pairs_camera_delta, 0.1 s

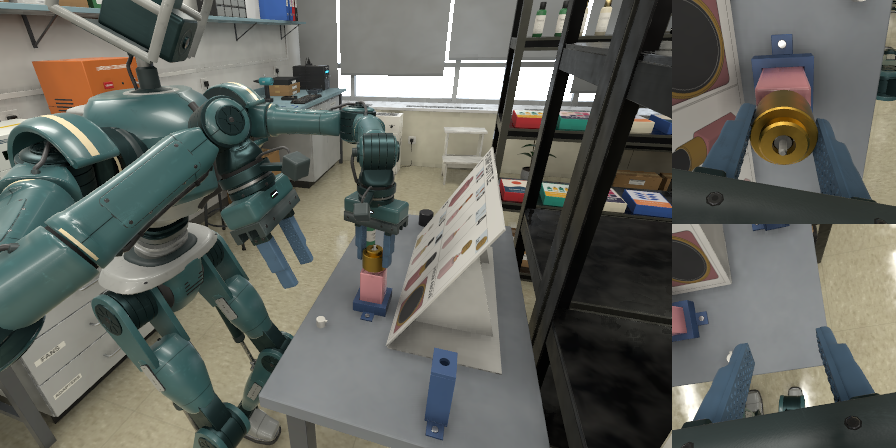R -56 59 505, 42 86 31, -28 44 -85, 51. L 75 63 705, 2 89 45, -82 -24 51, 45. Base. Camera 499, -3 -89 -46

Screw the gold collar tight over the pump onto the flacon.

R: position x=+0 y=+0 z=+0 | L: position x=+2 y=+1 z=+0 rotation rx=+0.8 ry=+25.2 rz=+12.2 grip=-10 | base forward=+0 left=+0 turn_left=+0.0
